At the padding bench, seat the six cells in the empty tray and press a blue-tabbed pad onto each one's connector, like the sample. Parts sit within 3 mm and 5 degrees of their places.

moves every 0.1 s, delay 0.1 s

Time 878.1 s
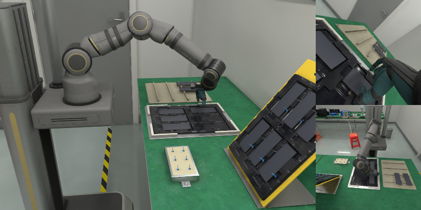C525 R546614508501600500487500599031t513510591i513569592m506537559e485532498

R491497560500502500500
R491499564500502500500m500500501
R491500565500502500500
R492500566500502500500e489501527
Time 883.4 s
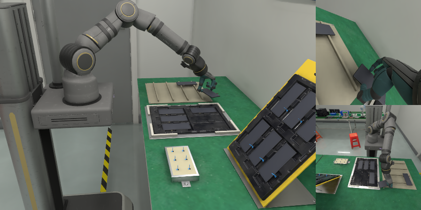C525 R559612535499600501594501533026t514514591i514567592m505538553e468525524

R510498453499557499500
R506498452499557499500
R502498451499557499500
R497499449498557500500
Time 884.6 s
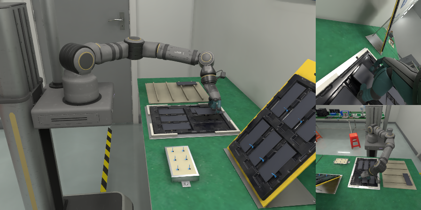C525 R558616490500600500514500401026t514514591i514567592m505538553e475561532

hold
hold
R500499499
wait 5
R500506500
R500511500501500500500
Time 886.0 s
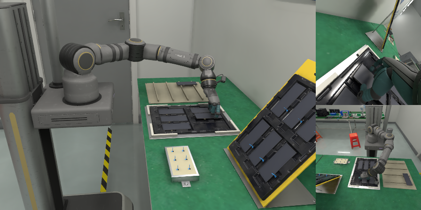C525 R558620489500600500511500401026t513513591i514567592m505538553e476562531

hold
hold
R500500499
hold
hold
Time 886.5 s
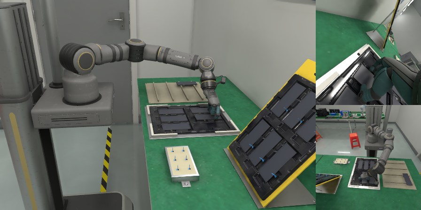C525 R558621489500600500511500401027t513513591i514567592m505538553e476563531

Rt500505499i500494499
R500499499t500501500i500499500
R500497499t499499500i500501500
R500496500t498498500i500502500
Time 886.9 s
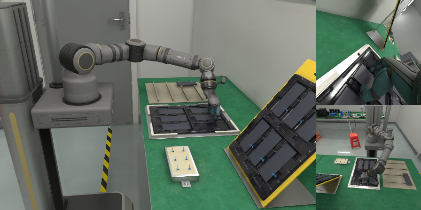C525 R558621489500600500511500401027t513513591i514566592m505538553e476563531

R499493500t498497501i500503500
R500490501t500497500m500499504
R500484504500495499500i499502500m500499506
R500480511500489499500m500499506
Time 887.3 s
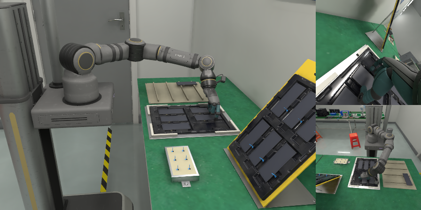C525 R557619489500600500511500401030t512510592i514569592m505538554e476562531

R499482524500477500500m500500505
R499486536500466500500m500500504e471484525
R497493548500455500500t500499500e465480527
R496497555500448500500e463472523
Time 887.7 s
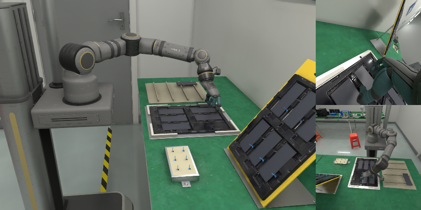C525 R557613497500600501534500406031t512510591i513570592m505537561e470557537

R494499558500444500500e467461514
R493500559500443500500e476452502
R492500558500442500500e486444488
R490500558500442500500
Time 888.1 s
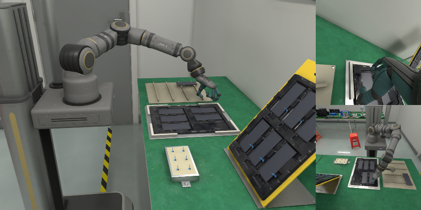C525 R556613517500600501584501446032t513509591i513570592m505537562e458545543

R489500557500442500500
R488499558500442500500
R488497558500442499500e522469457
R487495559501442499500
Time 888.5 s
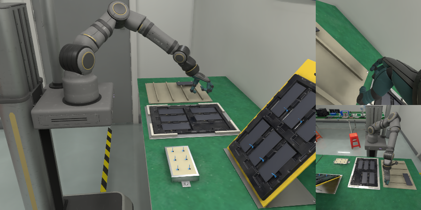C525 R551614537499600500599501513032t513509591i513570592m505537562e460525531

R486497558501442500500
R484498557501442500500
R482500556501441501500
R481502555501442501500
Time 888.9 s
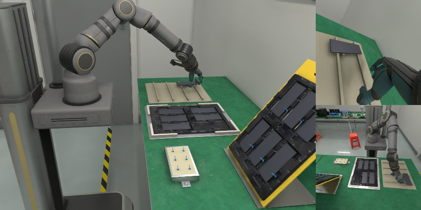C525 R546612558500600499567501574032t513509591i513570592m505537562e467523523

R481505550501446501500e521539508
R482508543500453501500
R485509531500465501500
R490508520500477501500
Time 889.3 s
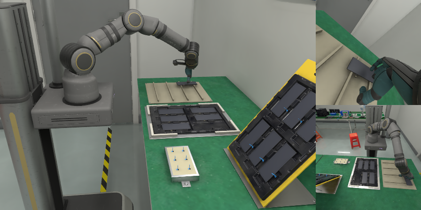C525 R539614577500600499507501600032t513509591i513570592m505537562e474535525

R495505509501488500500
hold
hold
hold
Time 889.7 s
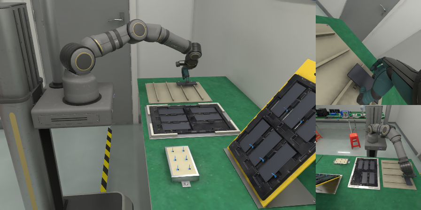C525 R537616582500600500486500599032t513509591i513570592m505537562e477542526

hold
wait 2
R500504499
R500509499
R500510499
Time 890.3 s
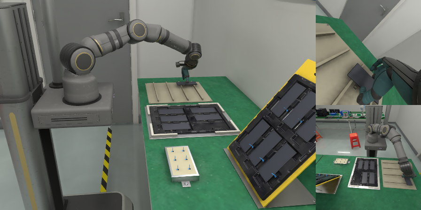C525 R537617582500600500486500599032t513509591i513570592m505537562e477542526

R499508499
R498504499
R497501498
hold
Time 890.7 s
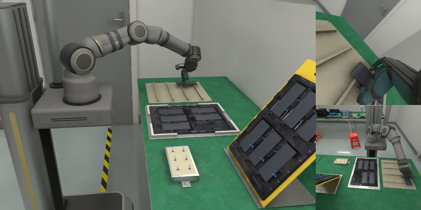C525 R536619582500600500486500599032t513509591i513570592m505537562e477544526

hold
hold
Rt500502499i500497499
Rt501505499i501495500
hold
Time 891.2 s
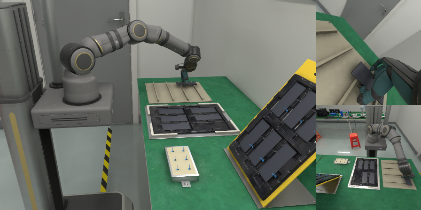C525 R536619582500600500486500599030t513510591i513569591m505537562e477543526

Rt501505500i501495500
Rt500501500i500499500
Rt500504500i500496499m500500499
Rm500500497
Ri500496499
Rm500500497
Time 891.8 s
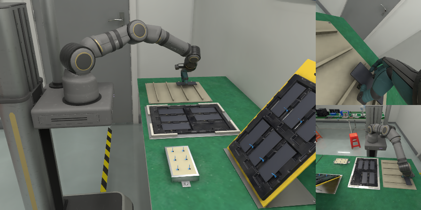C525 R536619582500600500486500599027t513512591i513566591m505537560e477543526

Rm500500498
hold
hold
R500499500
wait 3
R500498499
hold
R500495499
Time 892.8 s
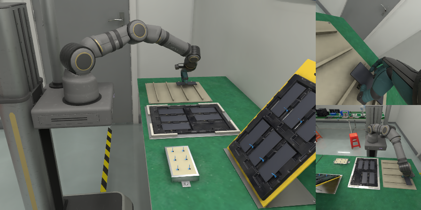C525 R536619582500600500486500599027t513512591i513566591m505537558e477543526

R501491498t500506499i501495499m500500499
R501485492
R502482484t500507498i501493498m500500498
R504484468
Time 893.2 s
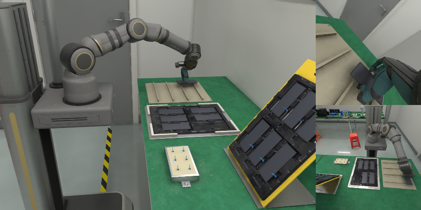C525 R536616581500600500486500599026t513512591i513566592m505537557e476541526

R506488452t500508498i501492498m500500498
R508493436e503478479
R509496427t500508498i501491497m500500498e505482476
R510498423e507486474
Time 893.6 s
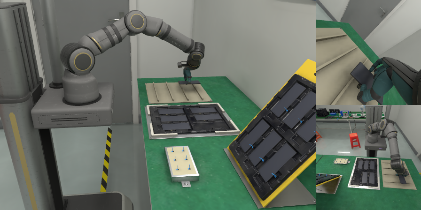C525 R538612564500600500486500599026t513513591i513566592m505537555e477533520

R510499422e509490472
R510499421500501501500m500501498e510494472
R510500421
R510500421
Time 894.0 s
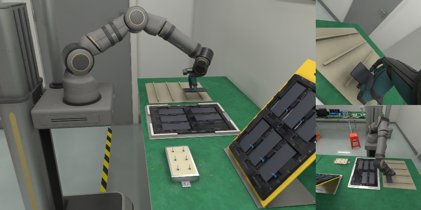C525 R542612540500600500486500599026t513513591i513566592m505537554e479529511

R510500421
R510500421
R510499422e512512467
R510500422500501500500e513517466
